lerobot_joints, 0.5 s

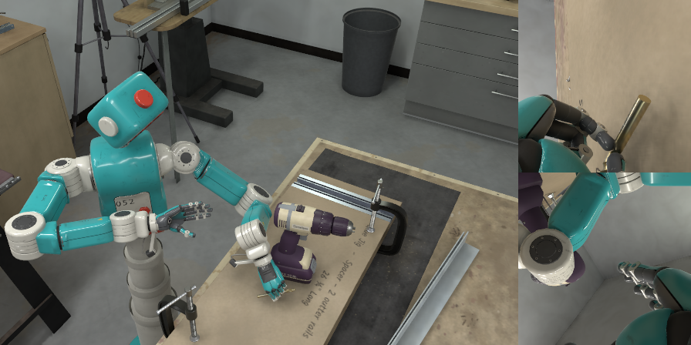R joints 100 27 -94 119 -20 -11 20, 311 132 1150, 71 70 7, -70 72 -6, 63, tips 13 10 82, 16 87 72, 2 91 76, -10 87 72, -22 77 61. L joints 39 49 -20 102 30 -84 8, 408 290 971, 3 36 -93, -100 6 0, 0, tips 11 -22 72, 12 -35 72, 4 -29 44, -6 -27 40, -13 -24 37. Torso joints 390. Camera 1155 23 2007, -74 22 -64, 29 96 0
{"right_j1.pos": 100.4, "right_j2.pos": 27.0, "right_j3.pos": -93.8, "right_j4.pos": 119.1, "right_j5.pos": -20.1, "right_j6.pos": -11.4, "right_j7.pos": 19.9, "right_grip.pos": 100, "right_thumb_x.pos": 12.8, "right_thumb_y.pos": 10.2, "right_thumb_z.pos": 82.3, "right_index_x.pos": 15.9, "right_index_y.pos": 86.6, "right_index_z.pos": 72.4, "right_middle_x.pos": 2.5, "right_middle_y.pos": 91.2, "right_middle_z.pos": 76.0, "right_ring_x.pos": -10.2, "right_ring_y.pos": 87.0, "right_ring_z.pos": 72.4, "right_little_x.pos": -22.3, "right_little_y.pos": 77.0, "right_little_z.pos": 61.4, "left_j1.pos": 38.7, "left_j2.pos": 48.5, "left_j3.pos": -19.8, "left_j4.pos": 101.6, "left_j5.pos": 29.5, "left_j6.pos": -84.2, "left_j7.pos": 8.2, "left_grip.pos": 0, "left_thumb_x.pos": 11.2, "left_thumb_y.pos": -21.9, "left_thumb_z.pos": 71.9, "left_index_x.pos": 12.3, "left_index_y.pos": -35.0, "left_index_z.pos": 72.4, "left_middle_x.pos": 4.0, "left_middle_y.pos": -28.8, "left_middle_z.pos": 44.1, "left_ring_x.pos": -6.4, "left_ring_y.pos": -27.1, "left_ring_z.pos": 40.0, "left_little_x.pos": -12.9, "left_little_y.pos": -24.2, "left_little_z.pos": 37.2, "t1.pos": 389.7}

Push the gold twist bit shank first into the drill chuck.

{"right_j1.pos": 100.4, "right_j2.pos": 27.0, "right_j3.pos": -93.8, "right_j4.pos": 119.1, "right_j5.pos": -20.1, "right_j6.pos": -11.4, "right_j7.pos": 19.9, "right_grip.pos": 100, "right_thumb_x.pos": 12.9, "right_thumb_y.pos": 10.3, "right_thumb_z.pos": 82.3, "right_index_x.pos": 15.8, "right_index_y.pos": 86.7, "right_index_z.pos": 72.4, "right_middle_x.pos": 2.5, "right_middle_y.pos": 90.9, "right_middle_z.pos": 75.4, "right_ring_x.pos": -10.3, "right_ring_y.pos": 87.1, "right_ring_z.pos": 72.3, "right_little_x.pos": -22.6, "right_little_y.pos": 77.7, "right_little_z.pos": 60.6, "left_j1.pos": 44.0, "left_j2.pos": 48.5, "left_j3.pos": -21.3, "left_j4.pos": 105.9, "left_j5.pos": 26.0, "left_j6.pos": -90.8, "left_j7.pos": 9.5, "left_grip.pos": 0, "left_thumb_x.pos": 11.4, "left_thumb_y.pos": -25.1, "left_thumb_z.pos": 70.7, "left_index_x.pos": 12.8, "left_index_y.pos": -31.9, "left_index_z.pos": 70.4, "left_middle_x.pos": 3.9, "left_middle_y.pos": -28.8, "left_middle_z.pos": 44.0, "left_ring_x.pos": -6.6, "left_ring_y.pos": -26.3, "left_ring_z.pos": 40.4, "left_little_x.pos": -13.0, "left_little_y.pos": -25.0, "left_little_z.pos": 36.7, "t1.pos": 389.7}
